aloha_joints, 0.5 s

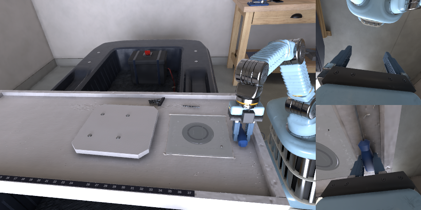R joints 52 9 18 68 -13 84 -36, 410 -575 794, 18 0 -98, 1 100 0, 29. L joints -69 22 -18 59 -6 115 49, 311 -32 961, 0 0 -100, 0 100 0, 94. Torso joints 240. Camera 925 -758 1298, -80 -14 -59, -13 99 -7
[-1.202, 0.384, -0.321, 1.032, -0.111, 2.015, 0.852, 1.00, 0.900, 0.156, 0.315, 1.187, -0.231, 1.457, -0.634, 0.31, 0.240]

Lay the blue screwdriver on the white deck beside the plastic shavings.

[-1.202, 0.383, -0.321, 1.032, -0.111, 2.015, 0.852, 1.00, 0.899, 0.158, 0.315, 1.184, -0.232, 1.460, -0.632, 0.47, 0.240]
